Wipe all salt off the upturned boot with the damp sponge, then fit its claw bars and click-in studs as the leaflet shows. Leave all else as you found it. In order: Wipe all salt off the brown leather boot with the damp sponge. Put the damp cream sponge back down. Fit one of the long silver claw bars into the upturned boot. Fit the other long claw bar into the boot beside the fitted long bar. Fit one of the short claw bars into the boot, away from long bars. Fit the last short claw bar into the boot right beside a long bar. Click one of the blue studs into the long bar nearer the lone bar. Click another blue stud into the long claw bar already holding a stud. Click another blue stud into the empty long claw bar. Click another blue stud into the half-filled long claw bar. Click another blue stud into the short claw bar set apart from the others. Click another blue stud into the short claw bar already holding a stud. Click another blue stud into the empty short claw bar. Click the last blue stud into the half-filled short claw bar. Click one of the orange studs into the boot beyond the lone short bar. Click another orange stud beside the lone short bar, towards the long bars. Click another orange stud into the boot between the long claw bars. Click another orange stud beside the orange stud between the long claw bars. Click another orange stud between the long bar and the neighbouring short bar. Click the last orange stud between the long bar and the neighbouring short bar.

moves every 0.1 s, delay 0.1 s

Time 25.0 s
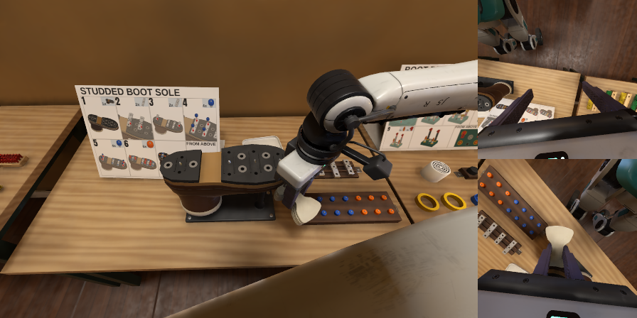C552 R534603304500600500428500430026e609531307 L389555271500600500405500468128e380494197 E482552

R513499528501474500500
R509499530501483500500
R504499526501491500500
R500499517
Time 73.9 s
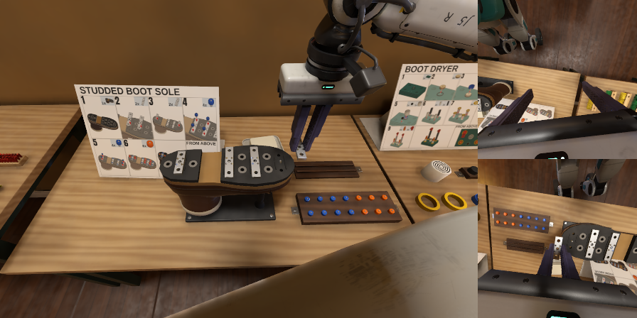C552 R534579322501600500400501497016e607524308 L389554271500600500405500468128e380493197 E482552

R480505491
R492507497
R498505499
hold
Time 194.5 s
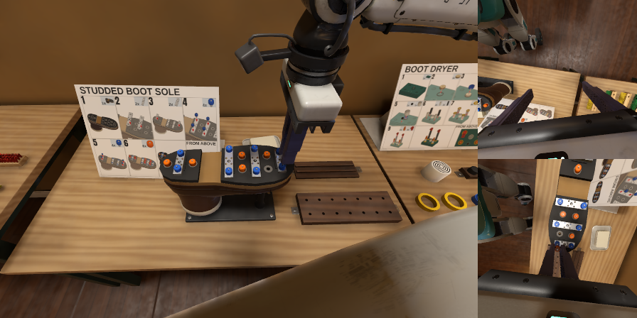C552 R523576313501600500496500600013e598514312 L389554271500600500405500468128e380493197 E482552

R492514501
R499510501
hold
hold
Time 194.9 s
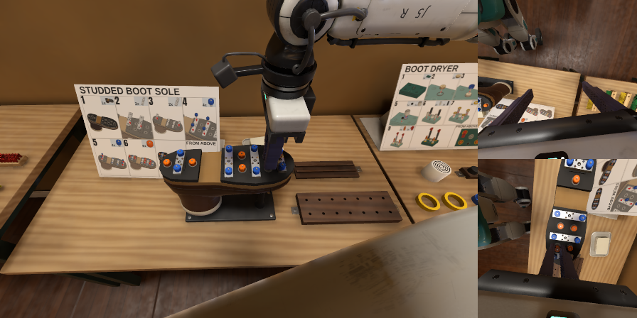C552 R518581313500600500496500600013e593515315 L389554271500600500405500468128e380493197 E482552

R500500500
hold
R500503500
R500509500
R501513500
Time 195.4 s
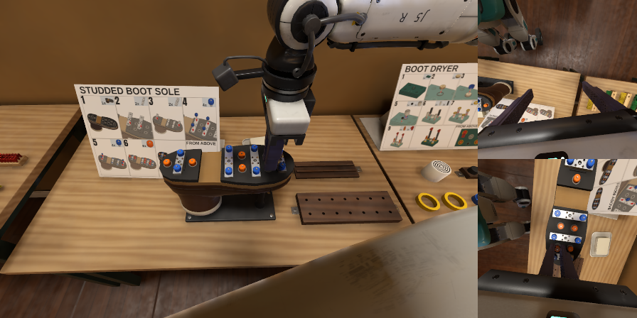C552 R518582313500600500496500600013e593516315 L389554271500600500405500468128e380493197 E482552

R501514500
R500513500
R500513500
R500514500
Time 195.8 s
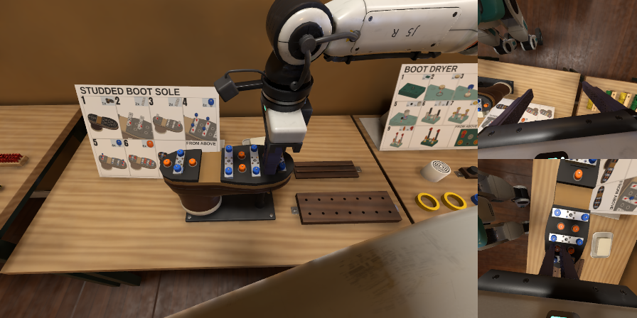C552 R518586313500600501496499600013e593518316 L389554271500600500405500468128e380493197 E482552

hold
R500514500
hold
hold
R500508500
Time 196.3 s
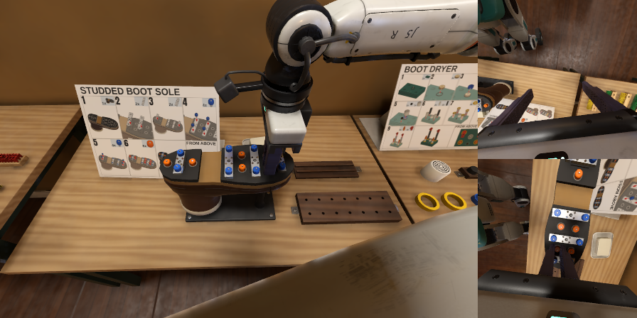C552 R518586313500600501496499600013e593518316 L389554271500600500405500468128e380493197 E482552

R500503500
R500500500
R500498500500500500510
R500498500500500500509
hold
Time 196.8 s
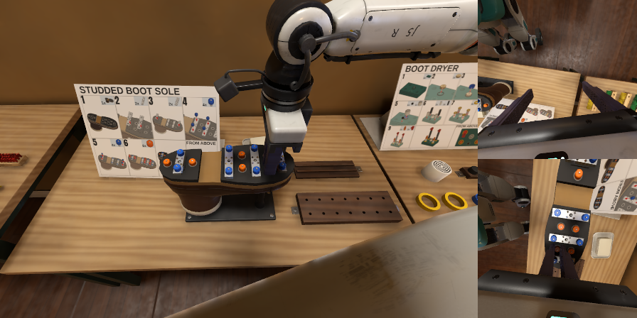C552 R518586313500600500496500600013e593518315 L389554271500600500405500468128e380493197 E482552

hold
hold
hold
hold
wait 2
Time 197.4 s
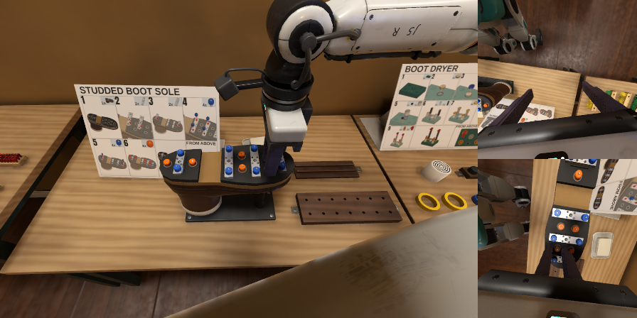C552 R518585313500600500496500600022e593518315 L389554271500600500405500468128e380493197 E482552

hold
R500487500500500500538
R501472500
R503464499
R507463498e505482493
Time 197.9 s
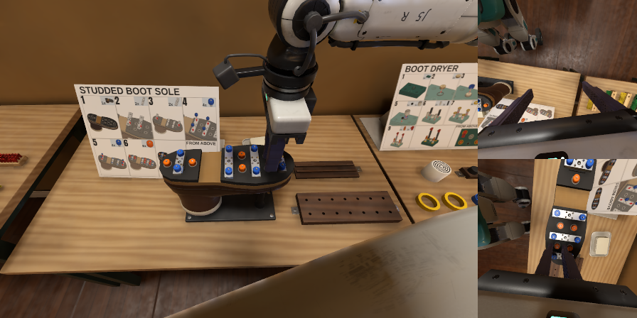C552 R518579313500600500496500600022e593515314 L389554271500600500405500468128e380493197 E482552

R520471496
R534481492
R544487490
R548489489
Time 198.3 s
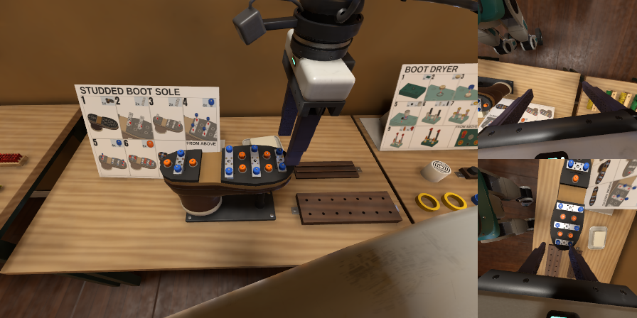C552 R527566311500600500496500600060e601511309 L389554271500600500405500468128e380493197 E482552

R544490490
R536492492
R524495494
R514497496
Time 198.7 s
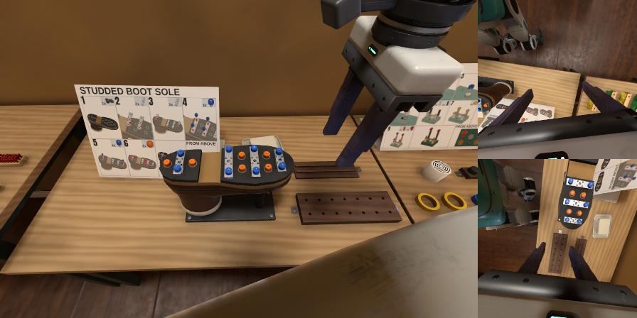C552 R546562307499600501496499600060e617516297 L389554271500600500405500468128e380493197 E482552

R506499499
R502500500
hold
hold
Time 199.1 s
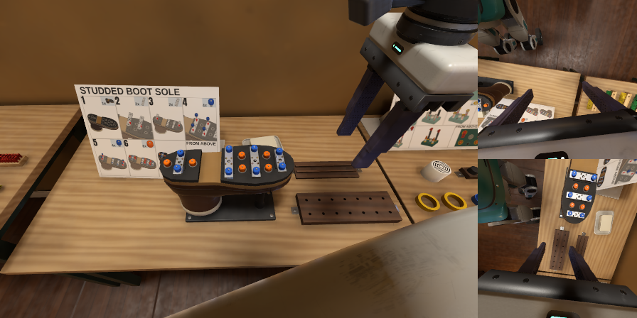C552 R549561306500600500496500600060e620517294 L389554271500600500405500468128e380493197 E482552

hold
hold
hold
hold
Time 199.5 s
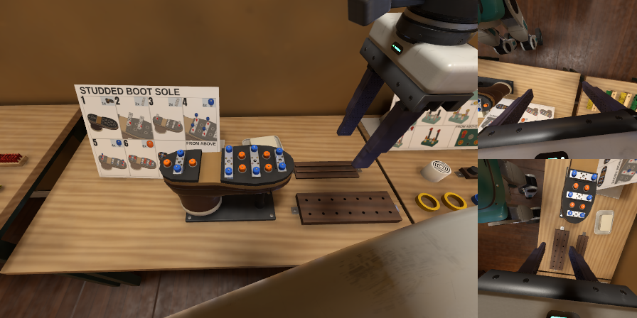C552 R549561306500600500496500600060e620517294 L389554271500600500405500468128e380493197 E482552

hold
hold
hold
hold
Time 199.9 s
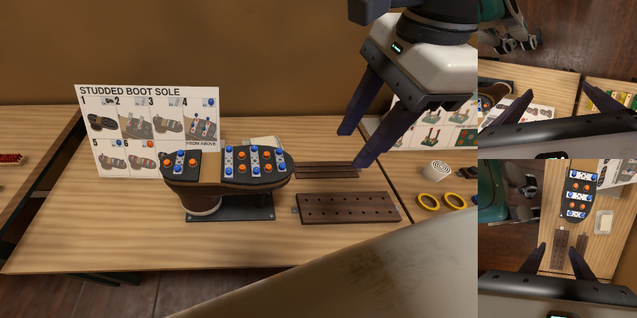C552 R549561306500600500496500600060e620517294 L389554271500600500405500468128e380493197 E482552

done
